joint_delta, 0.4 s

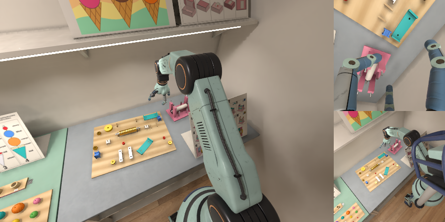R joints 5 44 71 2 55 -6, 640 -49 187, 10 2 -99, 100 -1 10, 111, tips 0 -26 147, 71 41 147, -70 41 146. Torso joints 322. Base. Camera 41 178 754, 63 -28 -72, -40 -91 0

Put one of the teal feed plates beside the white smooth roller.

R428563489474494620501t500500500i500500500m500500500
